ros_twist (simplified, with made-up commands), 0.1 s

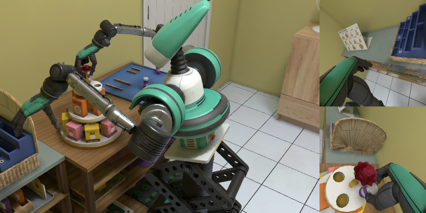R 523 19 1045, 0 3 -100, 78 63 2, 20, tips 16 29 124, 24 64 126, 7 64 125, -10 43 55, -22 42 51. L 359 490 1088, -1 0 -100, -81 -59 1, 96, tips 15 12 123, 21 -106 124, 4 -106 125, -13 -107 122, -28 -104 102. Base. Camera -412 1175 1753, 38 -77 -52, -89 -45 2

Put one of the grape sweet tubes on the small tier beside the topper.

right_twist: {linear: {x: 0.000, y: 0.000, z: 0.000}, angular: {x: 0.00, y: 0.00, z: 0.00}}
right_gripper: {position: 0.006}
right_thumb: {thumb_x: -0.005, thumb_y: -0.096, thumb_z: 0.030}
right_index: {index_x: 0.010, index_y: 0.060, index_z: 0.020}
right_middle: {middle_x: 0.004, middle_y: 0.050, middle_z: 0.015}
right_ring: {ring_x: 0.000, ring_y: 0.000, ring_z: 0.000}
right_little: {little_x: 0.000, little_y: 0.000, little_z: 0.000}
left_twist: {linear: {x: 0.000, y: 0.000, z: 0.000}, angular: {x: 0.00, y: 0.00, z: 0.00}}
left_gripper: {position: 0.096}
left_thumb: {thumb_x: 0.000, thumb_y: 0.000, thumb_z: 0.000}
left_index: {index_x: 0.000, index_y: 0.000, index_z: 0.000}
left_middle: {middle_x: 0.000, middle_y: 0.000, middle_z: 0.000}
left_ring: {ring_x: 0.000, ring_y: 0.000, ring_z: 0.000}
left_little: {little_x: 0.000, little_y: 0.000, little_z: 0.000}
cmd_vel: {linear: {x: 0.000, y: 0.000}, angular: {z: 0.00}}
